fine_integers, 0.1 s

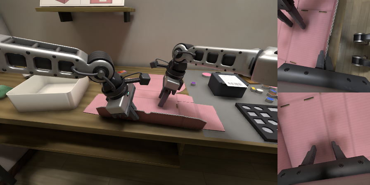R 574 -66 17, 4 27 -96, 99 -13 0, 50. L 450 36 36, 21 -37 -90, -96 12 -27, 2. Base. Head 3 32. Camera 127 5 331, 85 5 -53, 6 -100 0
57438,-6623,1682,-22129,-19435,-3102,4963,45047,3553,3570,19233,-22893,6586,237,0,0,0,579,5612

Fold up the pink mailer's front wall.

57391,-6885,223,-22008,-19232,-2903,4986,45138,3588,3411,19266,-22831,6500,47,-2,4,3,551,5622
